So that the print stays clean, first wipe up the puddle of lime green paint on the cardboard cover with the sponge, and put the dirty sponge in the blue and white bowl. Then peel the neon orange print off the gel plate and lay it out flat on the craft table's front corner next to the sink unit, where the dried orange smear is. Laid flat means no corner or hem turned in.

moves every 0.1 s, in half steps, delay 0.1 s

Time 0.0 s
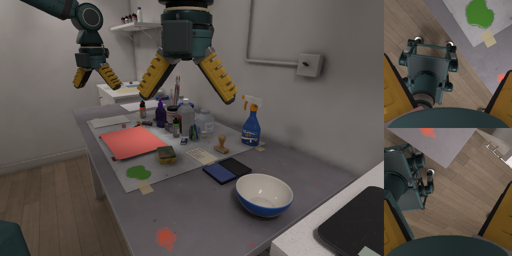C521 R498520329500600500598500478087e449435271 L427532416500600500598500478087e369457360

hold
R497506510500498500500 L490498497
R494518529500496500500 L471494494
R489532552500494500500 L454492493
R486542571500490500500 L446490490
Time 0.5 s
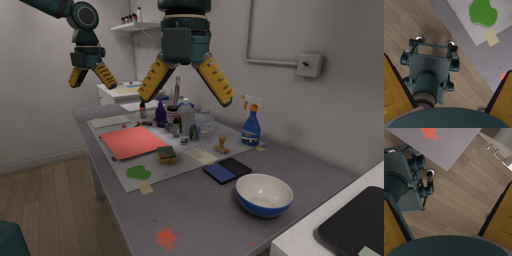C521 R497523333500600500598500480087e450435273 L423531415500600500598500478087e367456359

R484550583500488500500 L442490488
R484554585500488500500 L442490490
R482556587502488500500 L442488488
R482554587502488500500 L442488488
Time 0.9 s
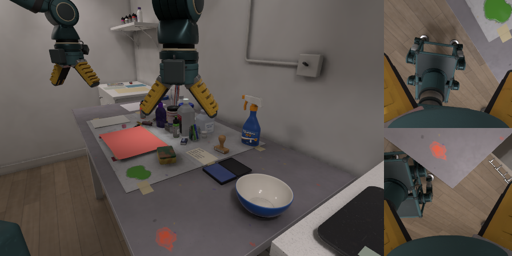C521 R494534351500600499599500489087e461438286 L411529412500600500598500478087e357450356

R482552587500488500500 L442488488
R482552587500488500500 L442490490
R483554589502488500500 L448492491
R482554587502488500500 L458492492
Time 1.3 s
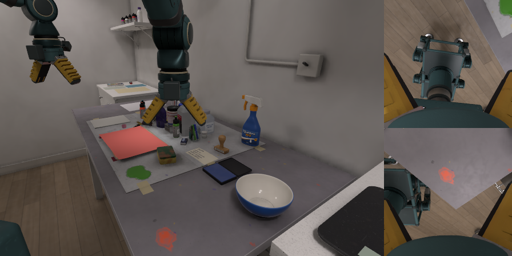C521 R490545370499600499600501498087e470445303 L398526410500600500598500478087e348445352

R484554587502488500500 L473494494
R484554587502488500500
R484554587502488498500 L498500500
R482554587500488498500
